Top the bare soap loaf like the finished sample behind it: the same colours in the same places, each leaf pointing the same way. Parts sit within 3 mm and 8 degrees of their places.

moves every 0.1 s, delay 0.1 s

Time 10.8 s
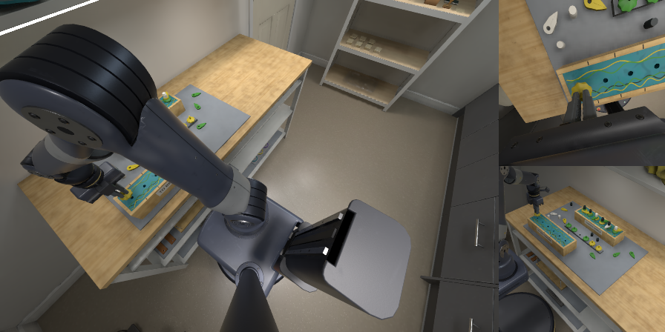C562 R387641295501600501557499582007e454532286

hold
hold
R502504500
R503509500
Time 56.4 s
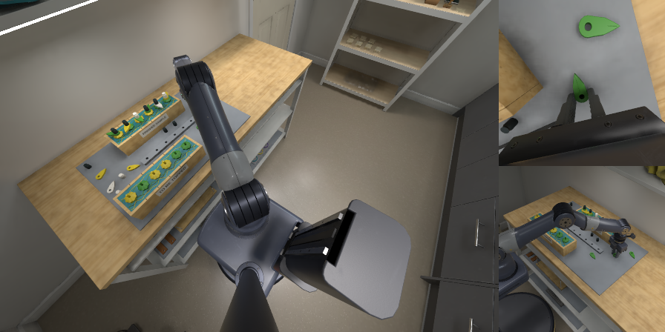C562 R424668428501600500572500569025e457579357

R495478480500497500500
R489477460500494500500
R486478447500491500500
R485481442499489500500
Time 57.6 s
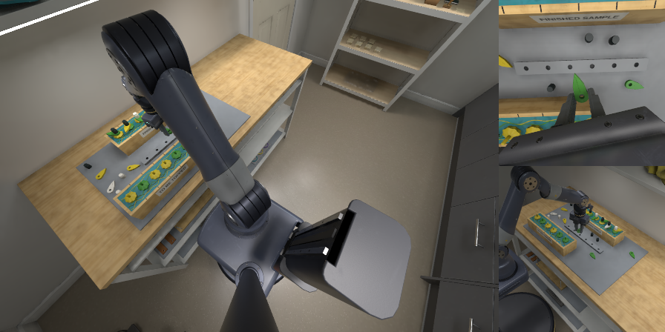C562 R405645362501600500529499596025e456538315

R484488438499485500500
R483489438500485500500
R483489438500485501500
R483490439499486501500
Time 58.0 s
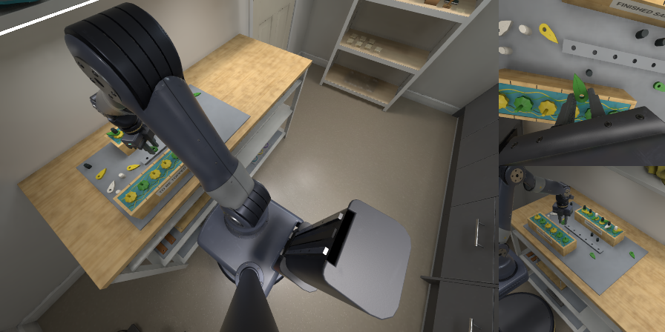C562 R399641338501600501509499600025e457534304

R484491440499487500500
R483492438499487500500
R484494440499489500500
R485497445499491500500
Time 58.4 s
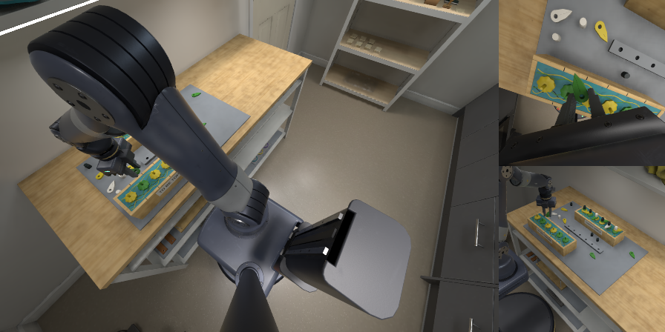C562 R392638312500600501489499599025e459531293

R488502457499494500500
R492505470499497500500
R496504485
R499501496
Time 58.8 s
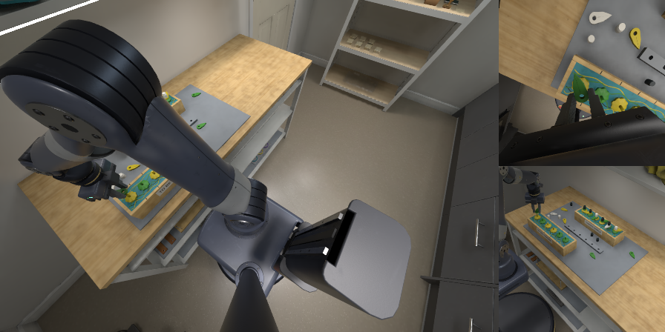C562 R388639294501600500482500598025e456532286

hold
hold
hold
hold
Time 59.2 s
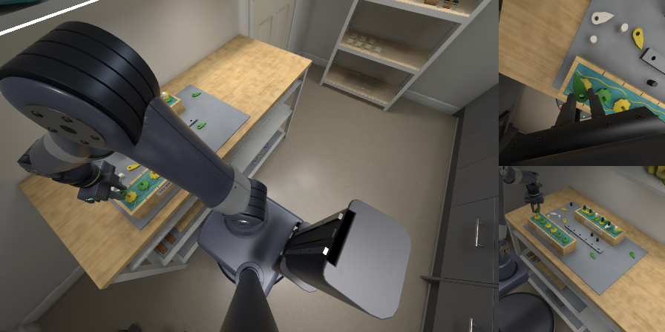C562 R388639294501600500482500598025e456532286

R501500502
hold
hold
hold
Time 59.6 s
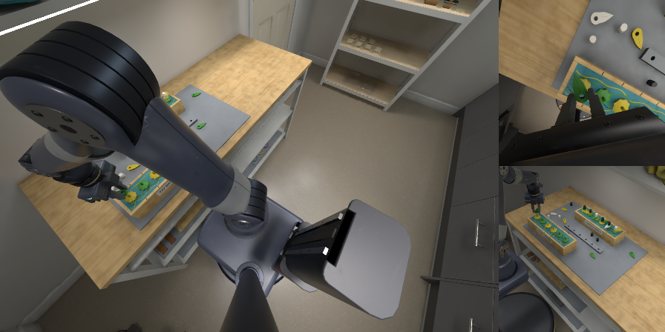C562 R388639295500600500482500598025e456532286

hold
hold
hold
R501504501500499500500
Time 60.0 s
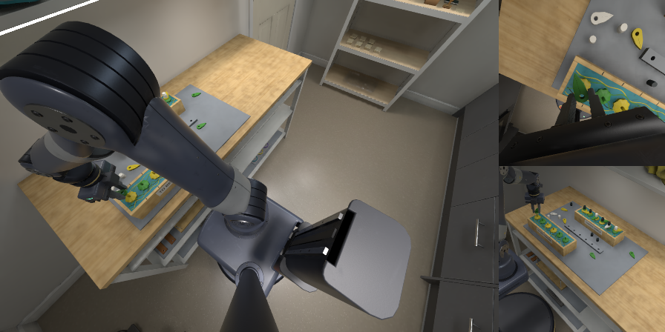C562 R388639295500600500482500598025e456532286

R501509501
R501511501500499500500
R501509501
R501505501
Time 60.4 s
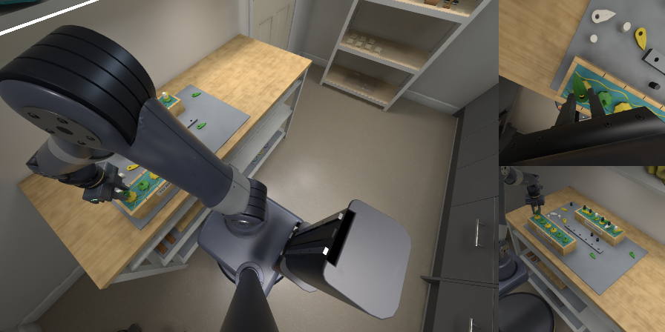C562 R388643295501600500480500598025e454533287

hold
R502500500
hold
hold
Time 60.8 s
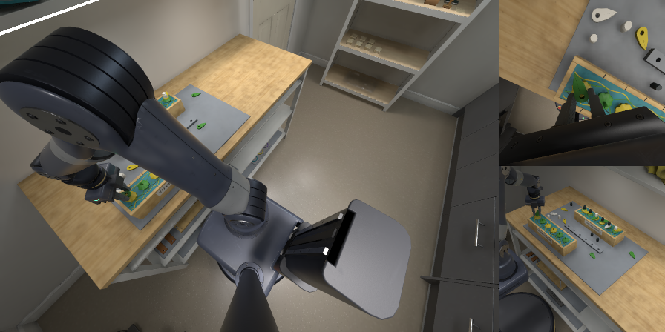C562 R388644295501600500481500598025e453533287

R500504500
R501509500
R501508500
R501504501500500501511
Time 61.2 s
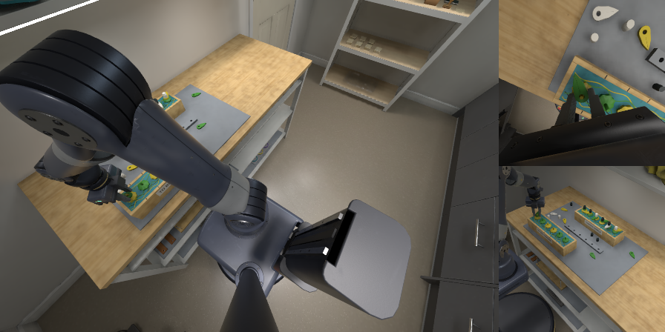C562 R388647295501600500481500598025e452534287

R501501501
hold
hold
R500499500
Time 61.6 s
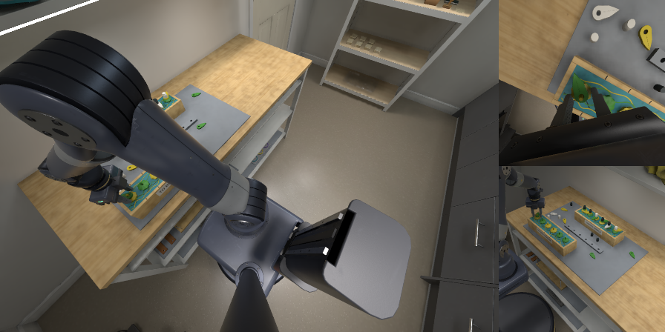C562 R388647295500600500481500598036e452534287

R501492500
R498485502500499500500
R485481509500493500500
R469483516500486500504
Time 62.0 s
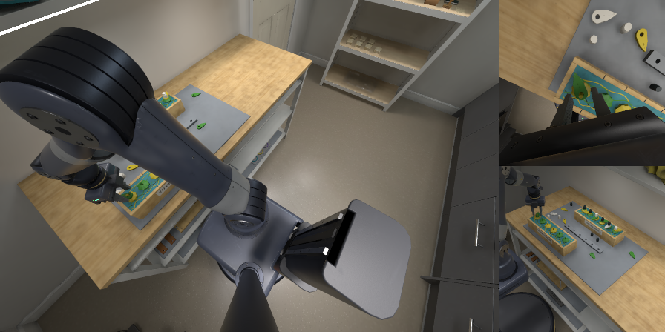C562 R386643296500600500479500598036e453533287

R457490522500480500500
R451497526500475500500
R449504527500471500500
R450508527500470500500
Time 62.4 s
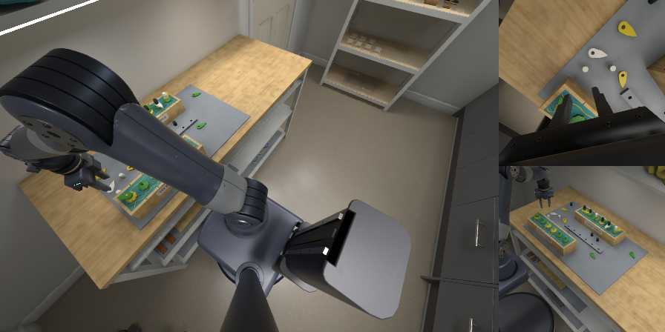C562 R364640307501600500444501583040e438543292

R451512526500470501500
R452516525500470501500
R454522524501471501500
R458527522501474501500
